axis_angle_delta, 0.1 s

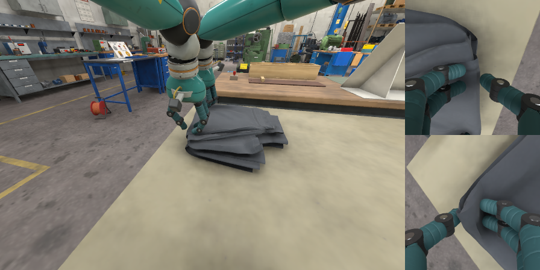R 702 -251 70, 35 -20 -92, -91 -29 -29, 20, tips 0 -19 145, 12 17 146, -12 19 147. L 534 -135 66, 22 -11 -97, 59 81 4, 16, tips 0 17 145, 12 -16 146, -12 -15 146. Base. Head -22 32. Camera 191 -34 259, 79 -32 -53, -38 -93 0

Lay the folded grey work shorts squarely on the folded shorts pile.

right position: 0.2 0.6 1.6; rotation: 0.32 -0.75 -0.58 1.7; gripper: 1.9; thumb: 0.0 -0.1 0.0; index: 0.0 0.0 0.0; middle: 0.0 -0.3 -0.1
left position: 0.2 0.6 1.6; rotation: 0.88 -0.36 0.32 1.6; gripper: 2.6; thumb: 0.0 0.5 0.1; index: 0.0 -0.5 0.1; middle: 0.0 -0.6 0.1
base: 0.0 0.0 0.0
